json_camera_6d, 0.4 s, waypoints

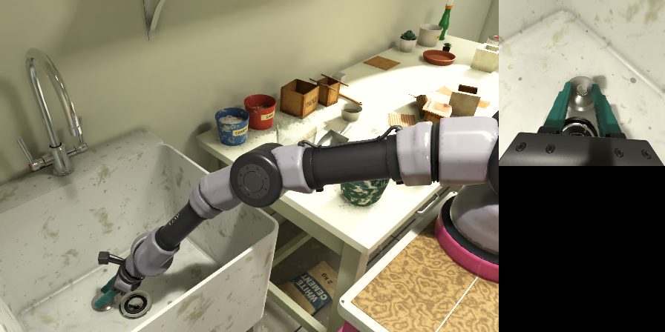R -399 354 1106, -66 58 48, 7 -59 81, 34. Camera 966, 0 -81 -59
{"arm": {"position": [-0.399, 0.354, 1.106], "rotation": [-0.744, -0.568, -0.351, 0.067, -0.587, 0.807], "gripper": 0.034}}

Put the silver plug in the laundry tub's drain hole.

{"arm": {"position": [-0.399, 0.354, 1.105], "rotation": [-0.739, -0.573, -0.354, 0.067, -0.586, 0.807], "gripper": 0.000}}
